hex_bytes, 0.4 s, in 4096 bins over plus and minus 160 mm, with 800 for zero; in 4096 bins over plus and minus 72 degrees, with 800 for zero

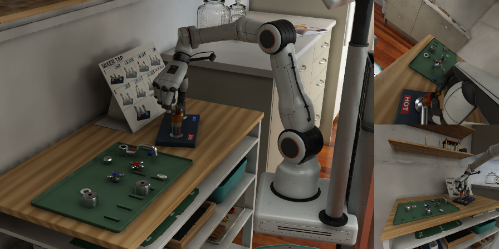R -36 741 1810, 0 100 0, -49 0 -87, 4, tips 24 48 155, 25 84 157, 9 62 96, -14 59 85, -30 57 77. Base. Camera 857, 1 40 92, 100 -1 0

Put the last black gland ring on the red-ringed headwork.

8068057FB800800800F427FB7BD80E7FD83D80D800800800800800800800800800800800800
